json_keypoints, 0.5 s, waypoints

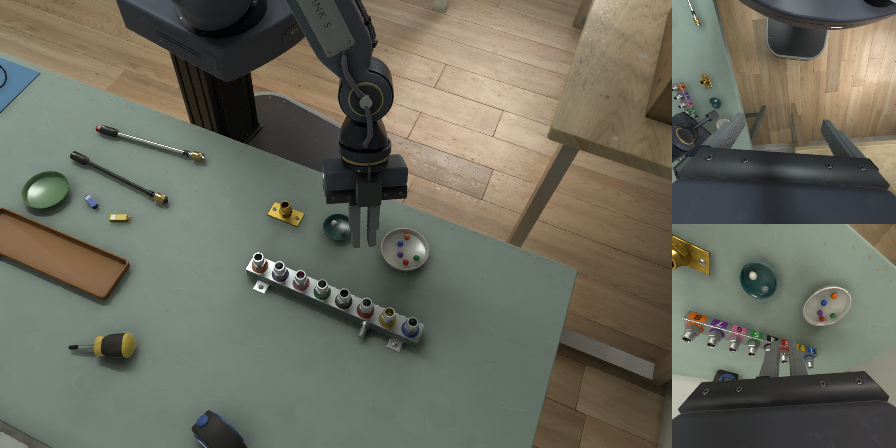R 531 -389 80, 27 -35 -90, 75 66 -3, 12. L 370 -76 334, 0 0 -100, 0 100 0, 110. Camera 725 -766 808, -28 44 -85, 83 56 2
{"right": {"points": [498.5, -346.8, 187.8, 519.1, -399.4, 80.7, 543.5, -378.3, 79.9]}, "left": {"points": [370.0, -75.8, 453.5, 369.8, -10.6, 333.7, 369.8, -140.6, 333.4]}}

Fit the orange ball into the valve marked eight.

{"right": {"points": [544.5, -257.3, 157.3, 553.1, -323.0, 56.0, 582.8, -310.4, 55.5]}, "left": {"points": [369.8, -75.0, 453.6, 369.7, -9.9, 333.7, 369.7, -139.9, 333.6]}}
